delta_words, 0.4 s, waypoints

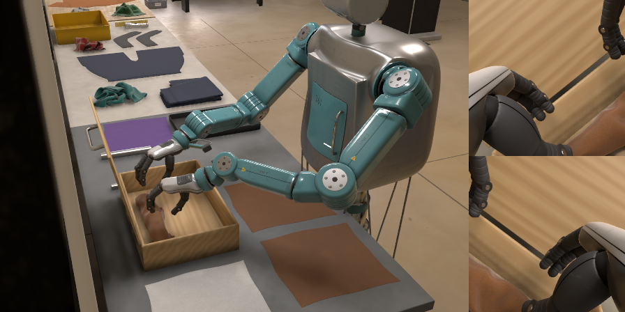R -241 785 1256, -28 90 -33, -83 -40 -39, 45, tips 15 17 124, 21 77 126, 4 77 126. L -192 785 1125, -41 91 7, 90 39 20, 46, tips 15 -16 125, 21 -77 125, 4 -77 125. Base. Camera 1736, 0 48 87, 100 0 0

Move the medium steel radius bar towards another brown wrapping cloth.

R right 5 up 40 away 44 tipaway 11 ccw 7 close 1t500500500i500500500m500500500 L right 40 up 39 near 6 tipnear 2 cw 1 tipright 9 close 1t500500500i500500500m500500500 B500500500
